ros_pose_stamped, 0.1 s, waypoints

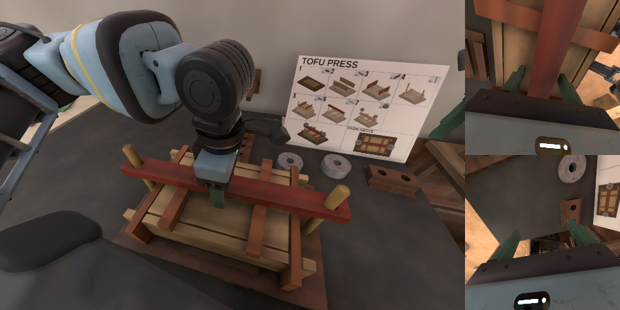R 562 -258 224, -1 0 -100, 100 8 -1, 95. L 392 114 139, -1 0 -100, -99 -15 1, 66. Base. Head 22 46. Camera 230 30 418, 64 26 -72, 38 -93 0
right_pose: {position: {x: 0.5619, y: -0.2583, z: 0.2236}, orientation: {x: -0.677, y: -0.736, z: 0.003, w: 0.006}}
right_gripper: {position: 0.0946}
left_pose: {position: {x: 0.3917, y: 0.1135, z: 0.1392}, orientation: {x: 0.757, y: -0.653, z: -0.004, w: 0.006}}
left_gripper: {position: 0.0658}
base: {forward: 0.0000, left: 0.0000, turn_left: 0.000}
head: {pan: 0.385, tilt: 0.803}

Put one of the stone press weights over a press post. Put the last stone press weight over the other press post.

right_pose: {position: {x: 0.5714, y: -0.2498, z: 0.2188}, orientation: {x: -0.682, y: -0.731, z: 0.002, w: 0.007}}
left_pose: {position: {x: 0.3946, y: 0.1117, z: 0.1660}, orientation: {x: 0.758, y: -0.653, z: -0.002, w: 0.004}}
base: {forward: -0.0005, left: -0.0002, turn_left: 0.000}
head: {pan: 0.384, tilt: 0.804}
